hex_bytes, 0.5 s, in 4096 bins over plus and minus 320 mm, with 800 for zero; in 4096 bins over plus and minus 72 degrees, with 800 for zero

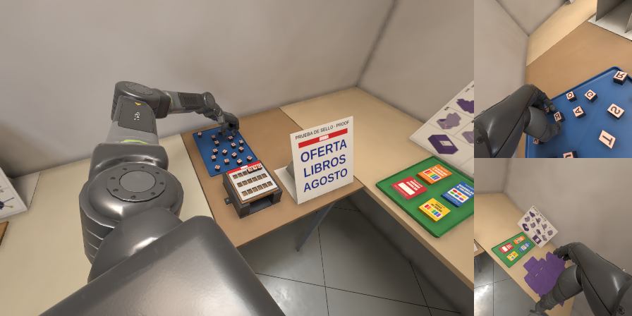R 566 -23 82, 0 100 0, 79 0 61, 96, tips 15 -12 123, 21 106 124, 4 106 125, -13 107 122, -28 104 102. L -31 584 697, 0 100 0, -85 0 -53, 13, tips 15 -27 124, 15 -67 125, 7 -43 74, -10 -40 66, -22 -39 60. Base. Head 52 47. Camera 623, 0 73 69, 100 0 0

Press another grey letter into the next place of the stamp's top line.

800800800800800800000800800800800800800800800800800800800800800800802802834800800800F4D8007DD80080982D801800800800800800800800800800800800800800800
